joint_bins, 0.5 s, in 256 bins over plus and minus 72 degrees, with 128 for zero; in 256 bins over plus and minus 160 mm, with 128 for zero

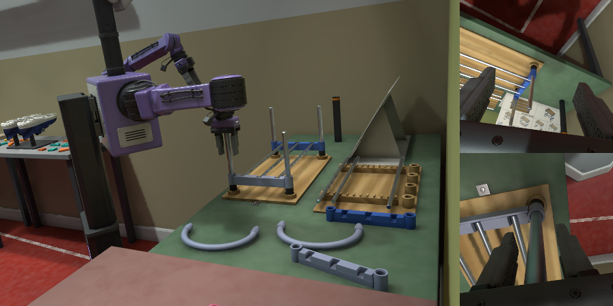R joints 96 57 79 134 -61 -100 69, 359 -160 161, 0 0 -100, -62 79 0, 47. L joints 149 81 60 126 -38 -103 43, 424 277 372, 32 -22 -92, 56 83 0, 94. Torso joints 832. Base. Camera -173 -1439 543, 37 89 -27, 90 -42 -12

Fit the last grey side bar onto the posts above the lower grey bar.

148 130 137 127 162 111 132 136 128 128 128 128 129 127 128 255 127 128 128 128
